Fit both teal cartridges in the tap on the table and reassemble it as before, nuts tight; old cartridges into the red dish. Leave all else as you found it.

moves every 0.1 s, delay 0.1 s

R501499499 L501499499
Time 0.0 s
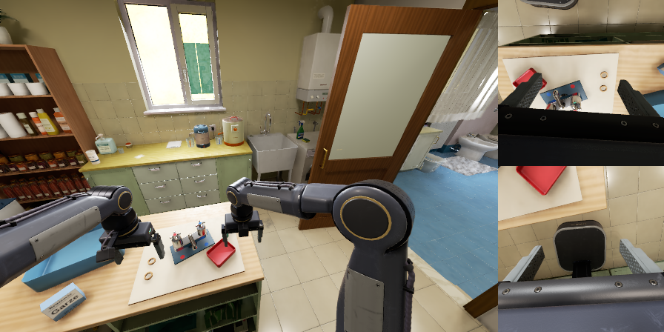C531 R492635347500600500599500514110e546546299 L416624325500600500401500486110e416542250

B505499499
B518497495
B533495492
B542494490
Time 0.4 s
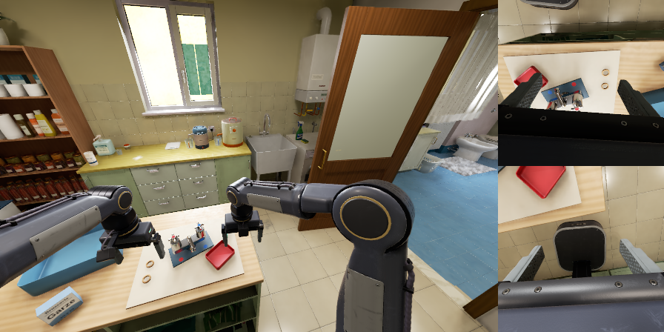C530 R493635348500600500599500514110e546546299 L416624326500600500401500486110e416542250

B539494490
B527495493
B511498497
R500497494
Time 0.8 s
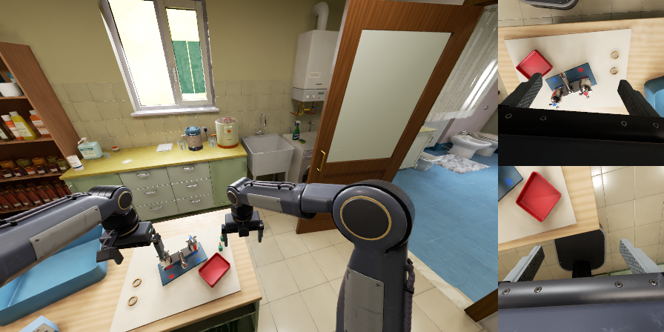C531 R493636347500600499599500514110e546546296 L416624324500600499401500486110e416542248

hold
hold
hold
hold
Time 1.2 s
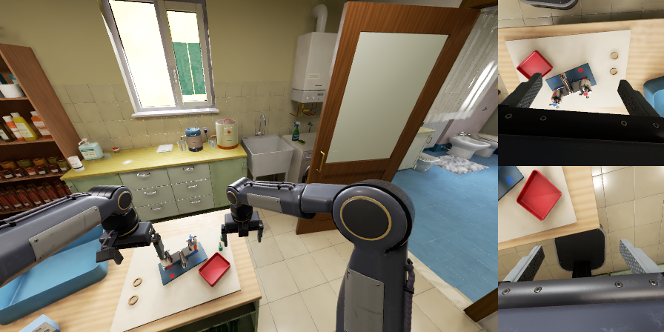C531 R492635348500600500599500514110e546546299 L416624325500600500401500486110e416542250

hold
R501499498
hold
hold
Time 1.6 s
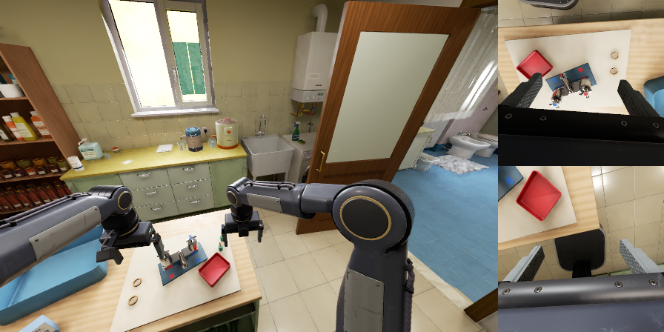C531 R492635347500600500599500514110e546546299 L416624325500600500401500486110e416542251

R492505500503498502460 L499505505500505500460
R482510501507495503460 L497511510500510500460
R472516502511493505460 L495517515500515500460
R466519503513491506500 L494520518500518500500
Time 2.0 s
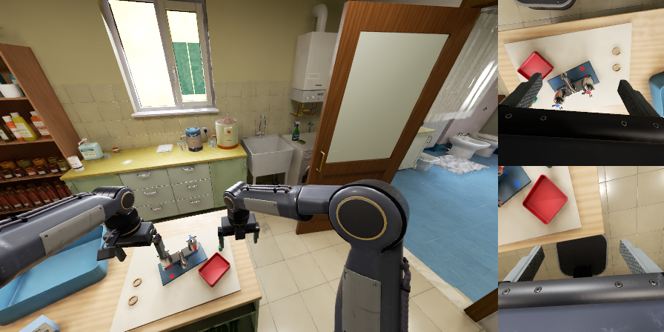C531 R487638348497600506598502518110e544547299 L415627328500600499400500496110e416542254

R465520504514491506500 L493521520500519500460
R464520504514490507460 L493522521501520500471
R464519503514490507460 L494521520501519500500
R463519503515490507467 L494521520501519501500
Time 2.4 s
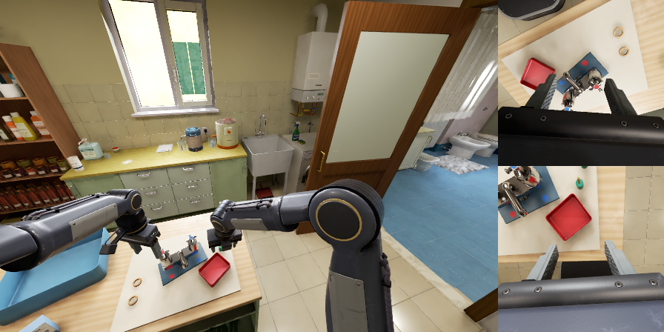C531 R472647350486596525594506533060e537548300 L412637337501600500403501525063e414545265

R463519503515491507500 L493521520501519501500
R464519502514491507500 L493521520500519500500
R464519502514491507500 L494521521500519500500
R465519502514491507500 L494521520501519500500
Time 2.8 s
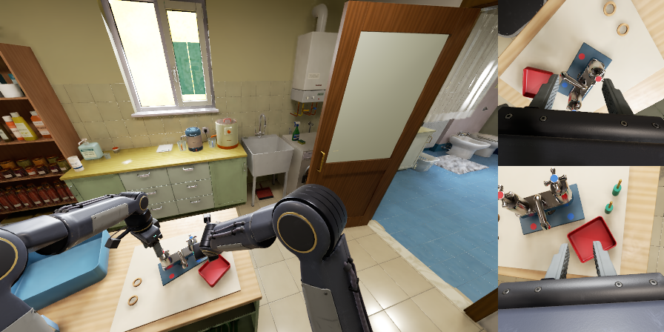C531 R456656351472587541588506547034e522550298 L409646346500600499414501551062e411550276

R465520501514491506500 L494521519501519500500
R465519501514490506500 L493521520501519500500
R471513503514490507500 L494519518500518501500
R477507505514491507500 L496518515500517501500
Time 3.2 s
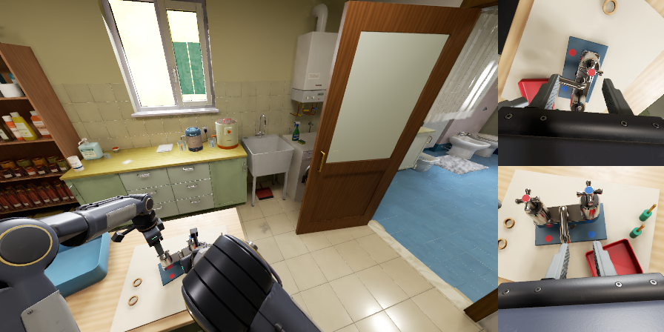C531 R441665352458575552580503560034e492559279 L406656355500600500432500573062e409557286

R475510508511494505500 L499520510501510500500
R471517511506497503500e472542492 L500522505501503500500
R475519513503499502500e482532505 L500515502
R483515512e490521511 L500505500
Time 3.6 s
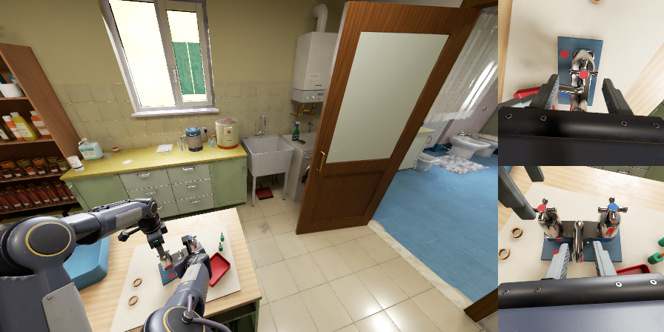C531 R429671356449565557575500566034e473579265 L405665359500600500442500581062e407564292

R493506506e496509508
R499501501500500500500e499503503
hold
hold
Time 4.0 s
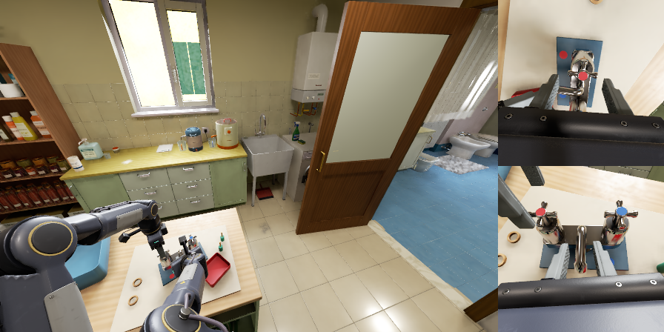C531 R426674359449564557575500566034e470584268 L405665359500600500441500581062e406564293

hold
hold
L502498499
R502498499
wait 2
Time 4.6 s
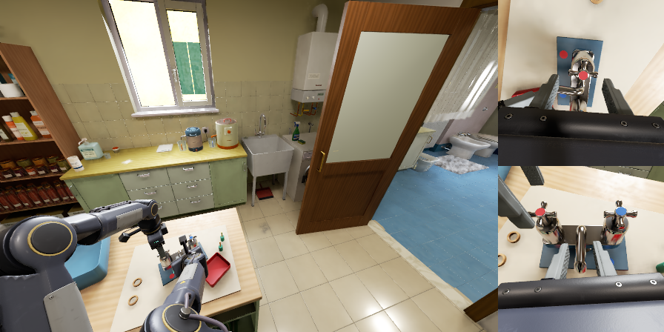C531 R426674359449564557575500566034e470584268 L405665359500600500441500581062e406564293

hold
R495508505
R490517511
R487523515 L500505500
R486523517 L499511500
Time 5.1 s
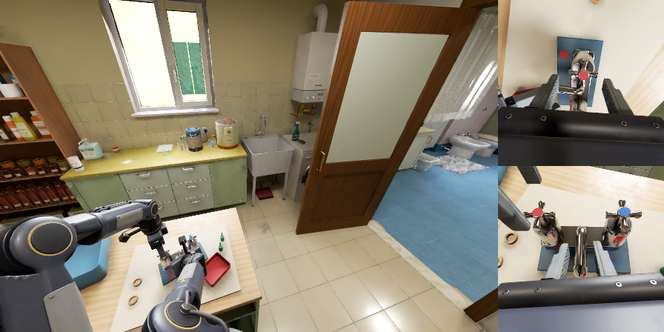C531 R424677361449564557575500566034e469587271 L405665359500600500441500581062e406564293

R487518515 L499517500
R490512511 L500520500
R495510506 L501517499
R499512501 L501511499500500500460
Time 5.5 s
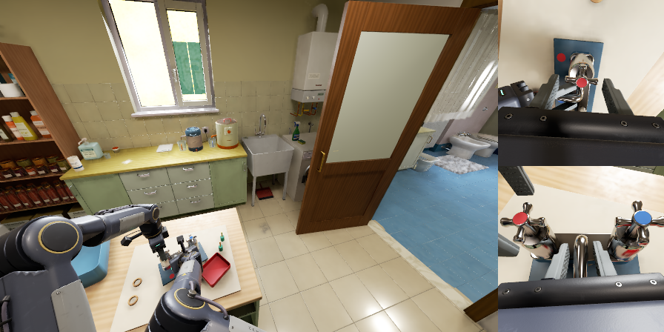C531 R418686367449564557575500566034e468596279 L405672360500600500441500581062e406567296

R501512499 L502505499500500500460
R503517498e495518498 L501502500500500500460
R504518498
R505519498498500498500
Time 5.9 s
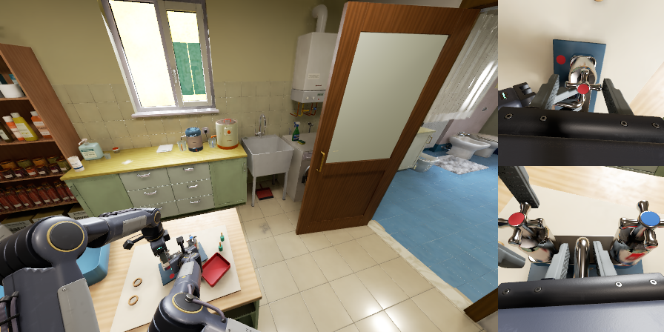C531 R416687369448562558574500567034e466600278 L404675360500600500441500581062e405569298

L502500499500500500460
L502500499500500500490
L502500499499500500490
L502500499499500500490
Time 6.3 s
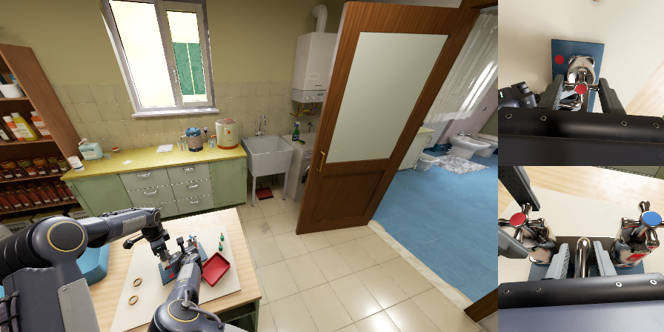C531 R416687369447561559574500567034e465602277 L404675360500600501441499581049e405569298

hold
hold
L502495499
L502490499
L502487499
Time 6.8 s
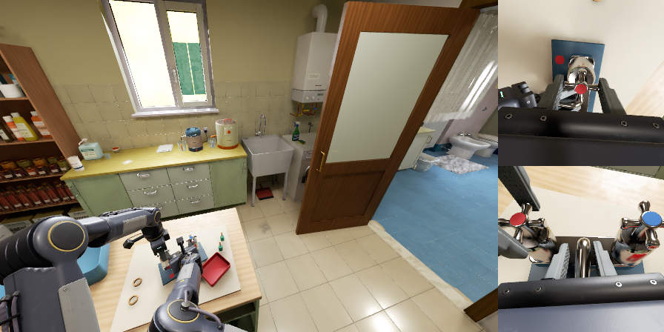C531 R416687369447561559574500567034e465602277 L404675360500600500441500581049e405569298

L502487499
L502487499
L500487499
L494492495500499500500
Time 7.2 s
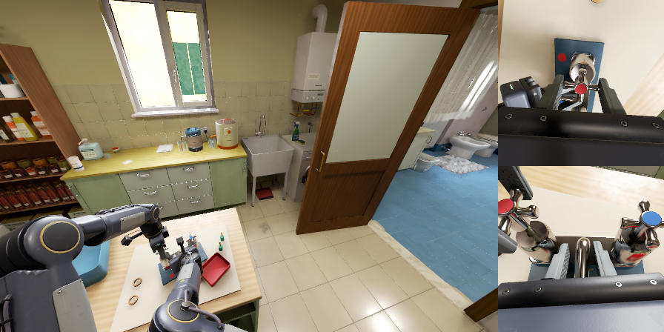C531 R416687369447561559574500567034e465602277 L404670360500600500441500581049e406567296

L488501490500498500500
L480515484500496500500
L475528479500495500500
L473536478500494500500
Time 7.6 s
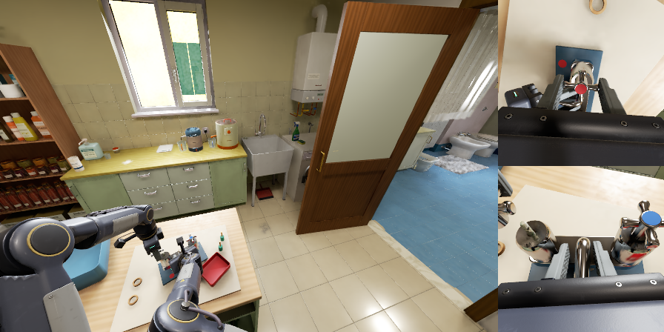C531 R416687369447561559574500567034e465602277 L399671356500600500439500579049e403566293

L476539480500494500500
L484543487
L492543493
L497535497
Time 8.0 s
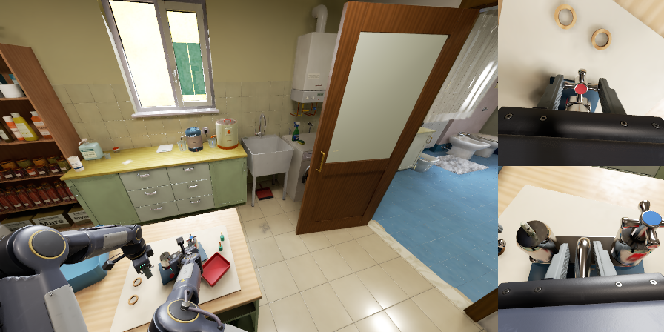C531 R416687369447561559574500567034e465602277 L390688348500600500433500574049e397573295

L500524499
L501515500
L501509500
L500504501
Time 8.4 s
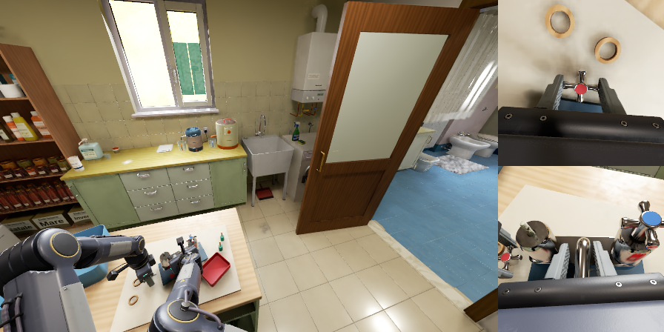C531 R416687369447561559574500567034e465602277 L389700347500600500433500574049e396580299

hold
hold
hold
L500500500
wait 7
L501500500500500500514
hold
hold
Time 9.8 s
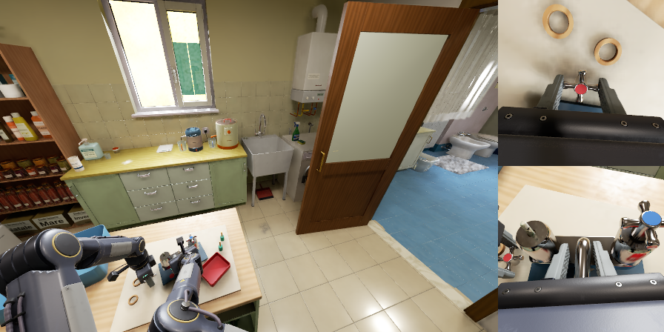C531 R416687369447561559574500567034e465602277 L389701347500600500433500574049e395580300

hold
hold
hold
L500496501
L501486501
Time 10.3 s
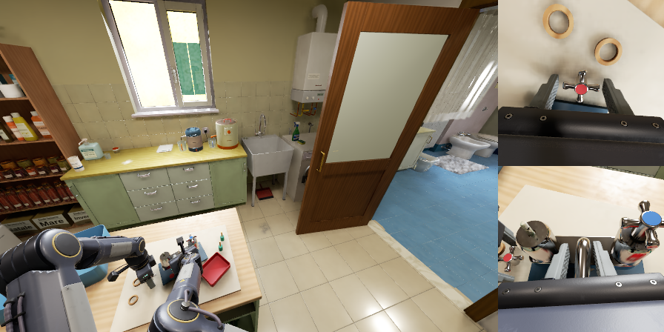C531 R416687369447561559574500567034e465602277 L389701347500600500433500574063e395581300

L504473503500499500496
L512463508500498500500
L519457514500497500500
R506519498 L523455518500496500500
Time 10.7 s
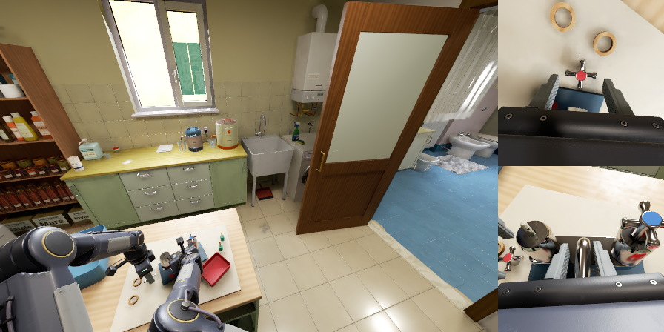C531 R416687369447561559574500567034e465602277 L391691349500600500432500573062e398574297

L523456519500495500500
L523456519499495500500
L521463517499496500500
L515483513
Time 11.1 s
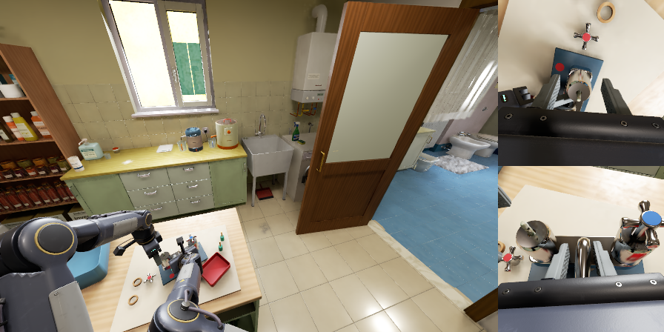C531 R416687369447561559574500567034e465602277 L400672357500600500427500569059e405566295

L508503507500499500500
L503509502500499500500
hold
hold
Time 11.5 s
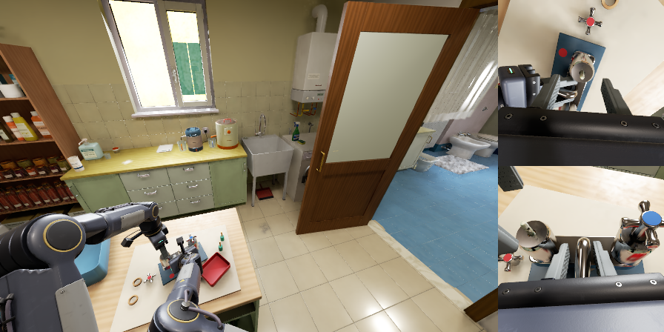C531 R416687369447561559574500567034e465602277 L404669360500600500425500567059e407565296

hold
hold
hold
L500501501
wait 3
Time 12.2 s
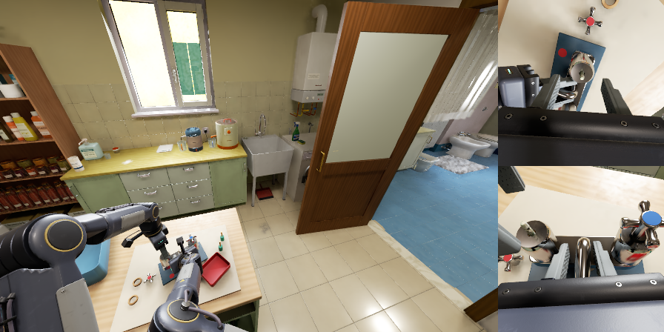C531 R416687369447561559574500567034e465602277 L404669360500600500426500567059e407566296

L500503500
L500507501
L500514501
L500519501
L501521500
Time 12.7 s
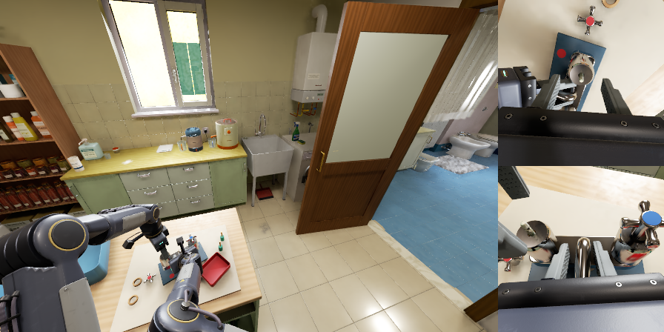C531 R416687369447561559574500567034e465602277 L404672361500600500426500567059e407567298

L501519500
L501514500
L500509500500500500460
L500505500500500500460
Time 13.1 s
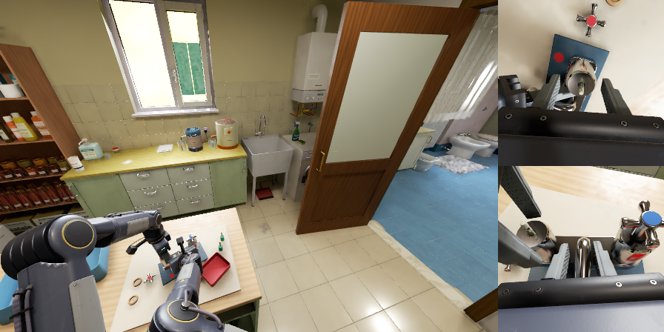C531 R416687369447561559574500567034e465602277 L404680361500600500426500567059e406571301

L501502500500500500460
L501501500
hold
hold
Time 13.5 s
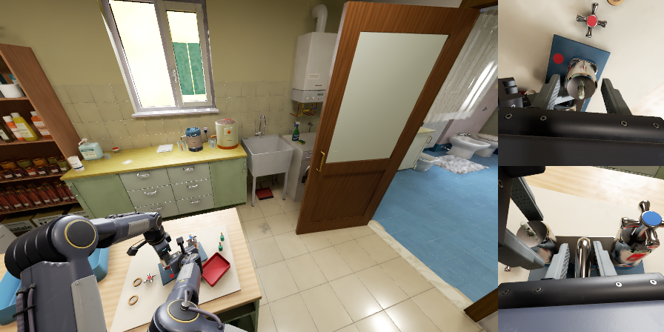C531 R416687369447561559574500567034e465602277 L404682360500600500426500567059e406572302

hold
hold
L501499500500500500460
L501499500500500500490
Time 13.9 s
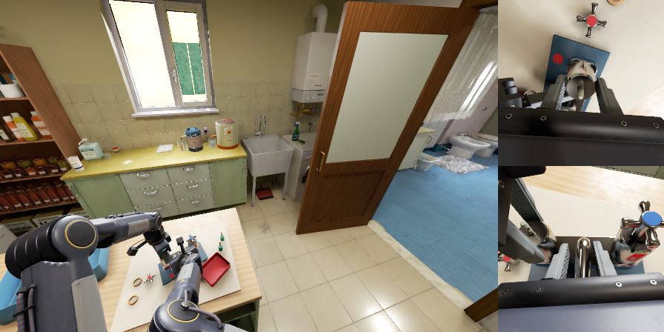C531 R416687369447561559574500567034e465602277 L404682361500600500425500567043e406572302

L501499500500500500490
L501499500500500500490
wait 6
L501493500
L501488500
L502482500
R507517497 L502475500
R506511498 L501472499
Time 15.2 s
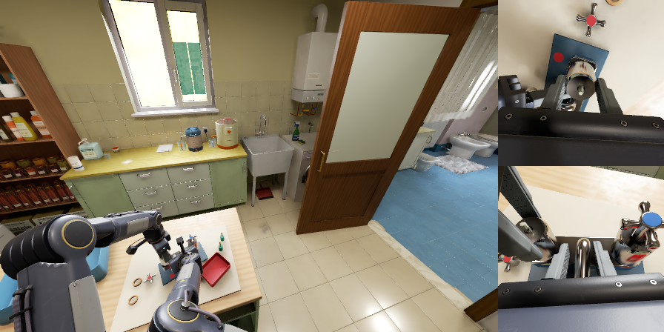C531 R416687369447561559574500567034e465602276 L404678360500600500425500567043e407570300

R505503498 L501463500
R505495498 L501452500
R506486496 L500450500500501500500
R511477488 L498464503500507500500
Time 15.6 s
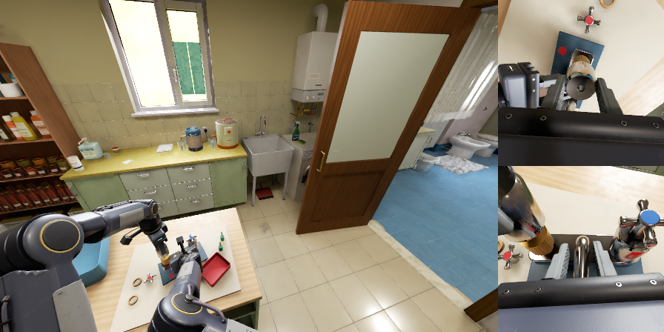C531 R418686368449564558574500567034e467598278 L405663360500600500426500567043e408563293

R518475479 L495487505500513501500
R524473474e505474472 L494504506500517501500
R530472472e507473468 L494511507500518500500
R539476480e508477476 L495515507500519500500
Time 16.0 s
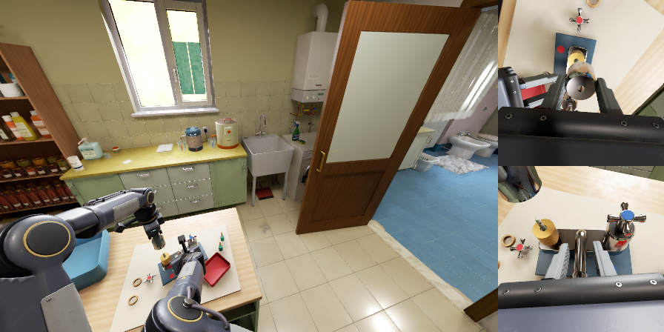C531 R424676361449564557574500567034e469587270 L403655362500600500437500578043e408562292

R547484491e508483490 L494518508501519500500
R552491501e506489503 L494519508501519500500
R553495507e505494512 L494519508500519500500
R553498511e504497519 L494518508500518501500
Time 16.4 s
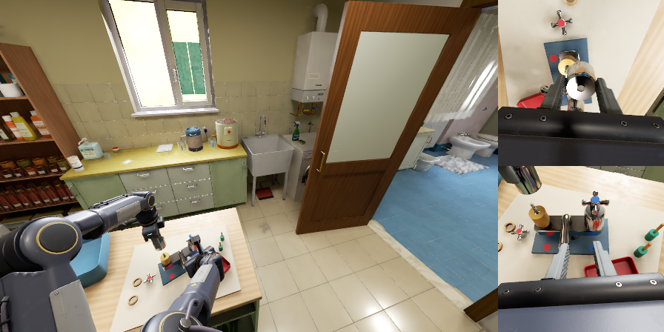C531 R443669356449564557574500567034e473579264 L400662366500600500462500592043e405568296

R553498511e505497523 L494518508500518500500
R553497511e506497526 L494518508500519500500
R553498510e508498530 L493518507500519500500
R552498510e510498533 L494518508501519500500
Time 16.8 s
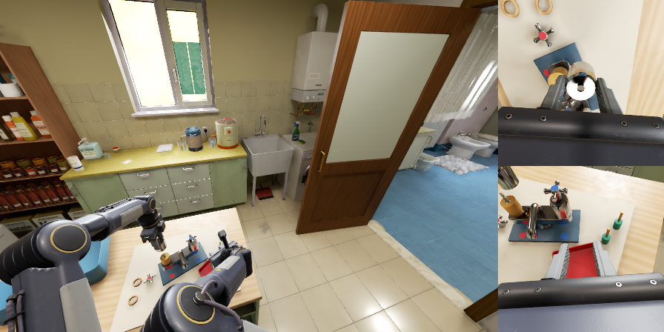C531 R465668361449564557574500567034e475577273 L397670370500600499489501599043e402576300

R552498510e513498535 L494517508501518500500
R553498511e515499537 L494516507500518500500
R552498510e518501538 L496516506500518501500
R551497510e520501538 L496522505501514501500
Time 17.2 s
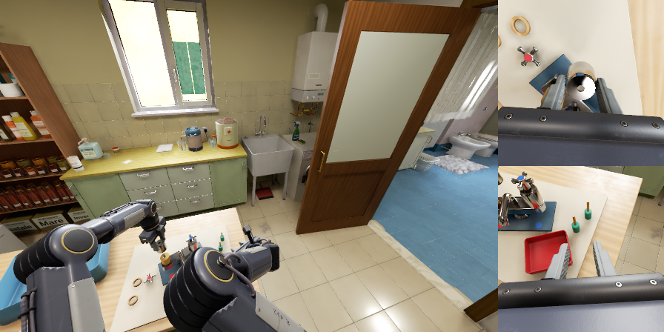C531 R487667365449564557574500567034e480576288 L394678373500600499516500599043e399583304

R549498509e522502537 L496528504501509500500
R539499507e519502529 L498529503500504500500
R528499505e514502520 L500526500
R515499503 L501518499
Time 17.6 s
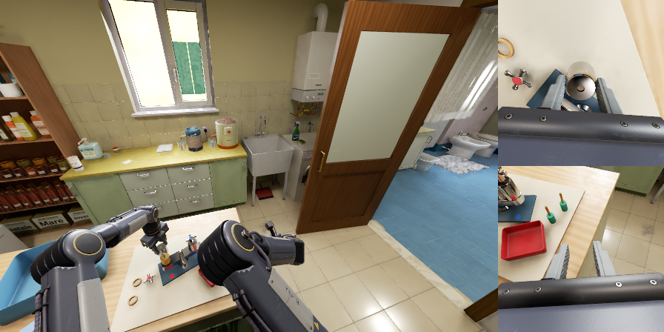C531 R507666369449564557574500567034e489576302 L392690375500600500531500595043e398592307

L501511499
L500504499
hold
hold
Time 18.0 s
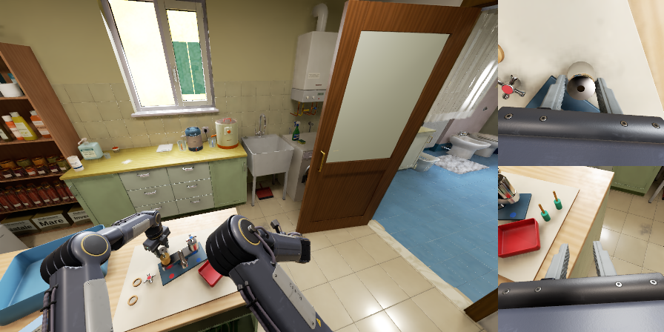C531 R510666370449564557574500567034e491577305 L392695375500600500531500595043e398595308

hold
R501499499
L501500499500500500516
hold
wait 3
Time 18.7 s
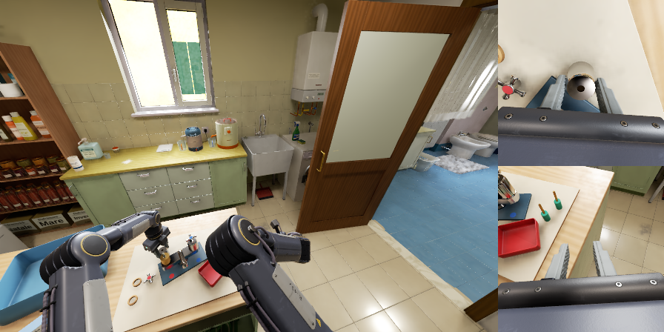C531 R510666370449564557574500567034e491576305 L392695375500600500531500595047e398595308

hold
L501496499
L501486499
L502476498500501500490
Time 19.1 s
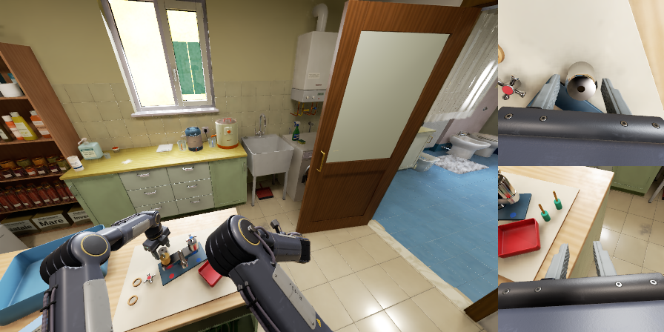C531 R510666370449564557574500567034e491576305 L392695375500600500531500595059e398595308

L504475496500506500500
L505481495500511500500
L506485493500514500500
L506486492500517500500
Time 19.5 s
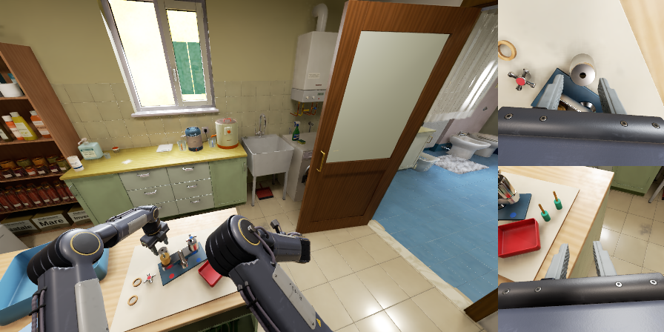C531 R510666370449564557574500567034e491576305 L393686374500600500539500592049e397589306

L507487491500518500500
L508486491500517500500
L508486491500517500500
L508486491500518500500
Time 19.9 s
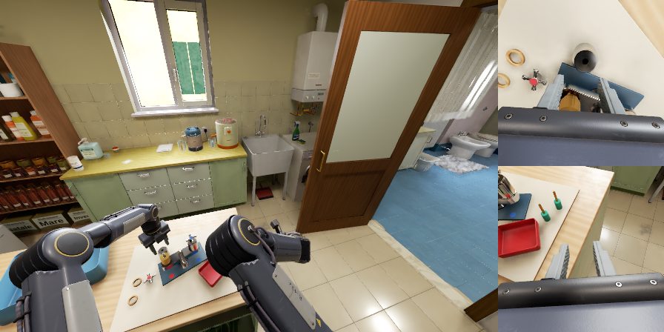C531 R510666370449564557574500567034e491576305 L395681371500600500561500580049e397584302

L508486491500518500500
L508486491500517500500
L508486491500517500500
L507487491500518500500
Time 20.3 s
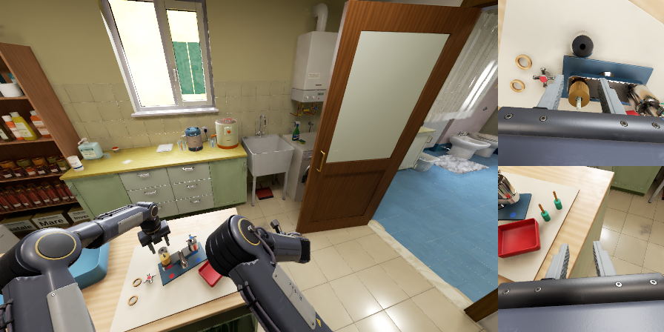C531 R510666370449564557574500567034e491576305 L398675367500600500580500561049e396579298

L507487491500518500500
L508486490500518500500
L508486491500518500500
L508486491500517500500
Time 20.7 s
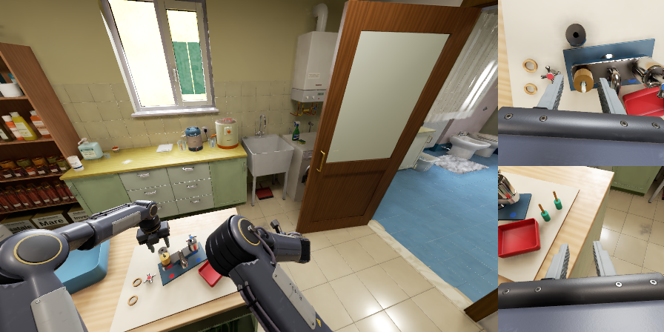C531 R510666370449564557574500567034e491576305 L401670363500600500593500537049e395575294

L507489493500517500500
L505494494500516500500
L504504495499510500500
L503511496
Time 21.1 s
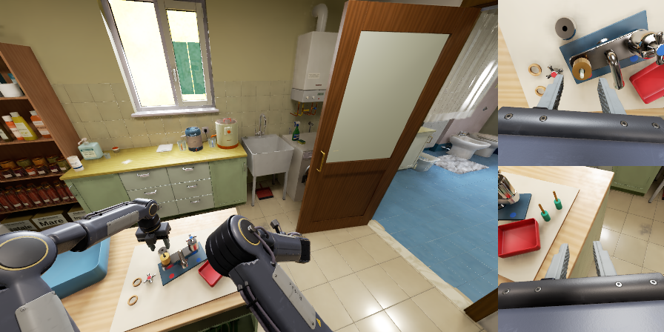C531 R510666370449564557574500567034e491576305 L404666361500600500599500513049e394572290

L503510497
hold
hold
hold
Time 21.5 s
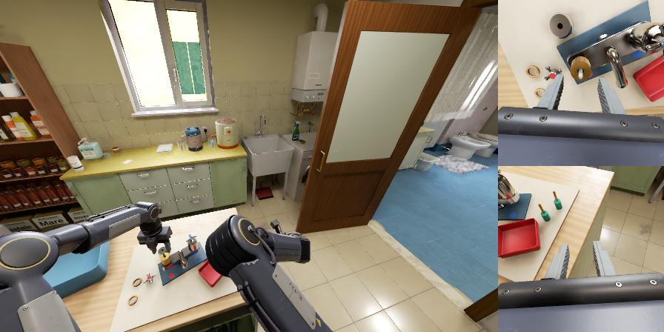C531 R510666370449564557574500567034e491577305 L405669360500600500600500510049e394573291

hold
L500503500
L500509501
L500517500
L501523499
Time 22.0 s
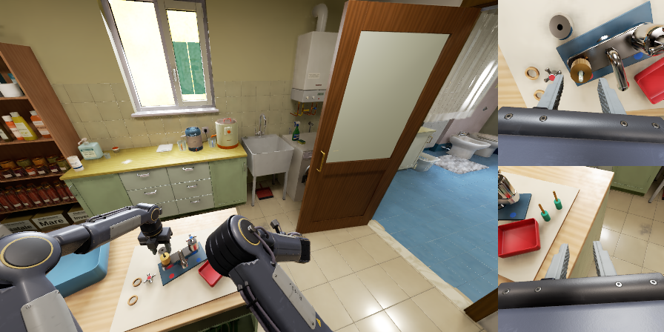C531 R510666370449564557574500567034e491576305 L404672360500600500600500510049e394574292

L501526499
L501524499
L501518499501500500500
L501512499
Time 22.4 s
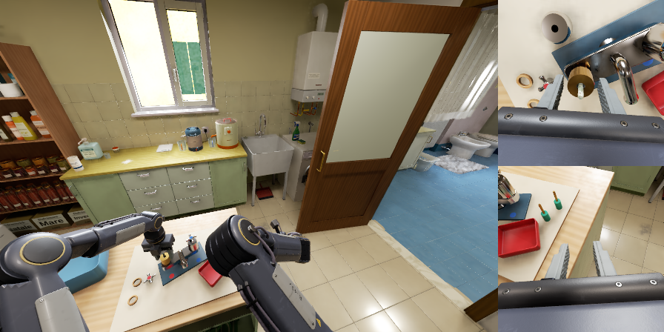C531 R510666370449564557574500567034e491576305 L404683360500600499600500510049e393580296

L500505499
hold
hold
L501499500500500500460
L501499500500500500460
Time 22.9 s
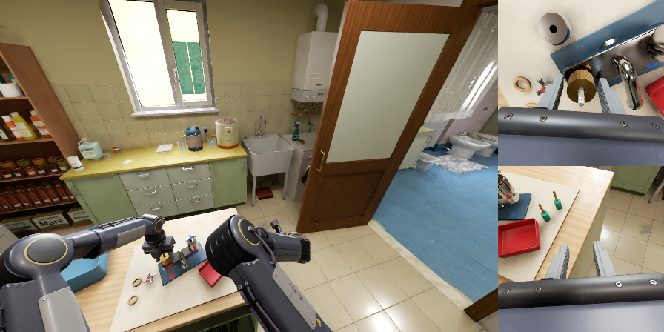C531 R510666370449564557574500567034e491576305 L404685360500600500600500510049e393581296

L501499499500500500460
hold
L501499499500500500460
L501499499500500500463
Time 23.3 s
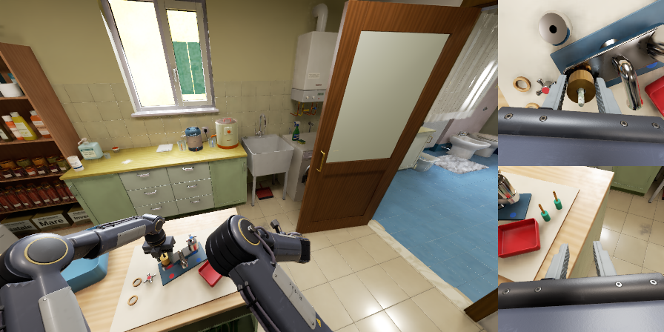C531 R510666370449564557574500567034e491576305 L404685360500600500600500510037e393581296

hold
hold
L501499499500488500500
L501499499500467500500
L501499499500451500500
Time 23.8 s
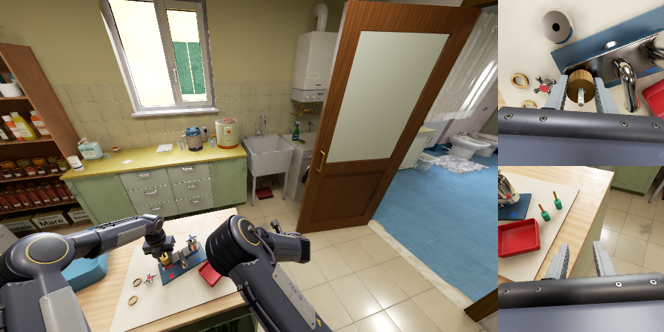C531 R510666370449564557574500567034e491576305 L404685360500600500597500523036e393581297

L501499499500446500500
L501499499500445500500
L501499499500446500500
L501499500500445500500
